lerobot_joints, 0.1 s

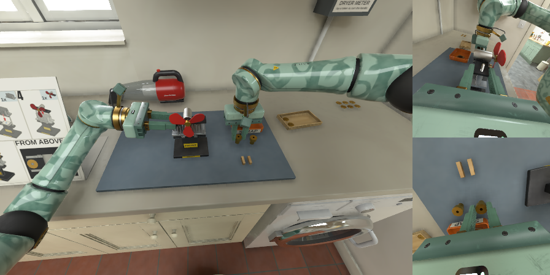R joints 109 29 -109 90 -108 92 -150, 527 -150 965, 0 -1 -100, -1 100 -1, 24. L joints 46 28 -27 91 -91 82 -84, 519 66 1054, 1 -99 -14, -100 -1 1, 32. Torso joints 316. Base. Head -5 46. Camera 156 -7 1352, 69 -6 -72, -8 -100 0
{"right_j1.pos": 108.5, "right_j2.pos": 29.4, "right_j3.pos": -109.1, "right_j4.pos": 90.0, "right_j5.pos": -108.1, "right_j6.pos": 91.6, "right_j7.pos": -149.5, "right_grip.pos": 22, "left_j1.pos": 46.1, "left_j2.pos": 27.8, "left_j3.pos": -26.7, "left_j4.pos": 91.1, "left_j5.pos": -91.4, "left_j6.pos": 82.3, "left_j7.pos": -84.1, "left_grip.pos": 29, "t1.pos": 315.6, "forward.pos": 0.0, "left.pos": 0.0, "turn_left.pos": 0.0, "pan.pos": -4.6, "tilt.pos": 45.9}

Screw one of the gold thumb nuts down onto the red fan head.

{"right_j1.pos": 113.3, "right_j2.pos": 29.3, "right_j3.pos": -108.3, "right_j4.pos": 89.8, "right_j5.pos": -105.8, "right_j6.pos": 96.1, "right_j7.pos": -152.3, "right_grip.pos": 0, "left_j1.pos": 46.0, "left_j2.pos": 27.8, "left_j3.pos": -26.7, "left_j4.pos": 91.0, "left_j5.pos": -91.4, "left_j6.pos": 82.3, "left_j7.pos": -84.1, "left_grip.pos": 0, "t1.pos": 315.8, "forward.pos": 0.0, "left.pos": 0.0, "turn_left.pos": 0.0, "pan.pos": -4.6, "tilt.pos": 45.9}
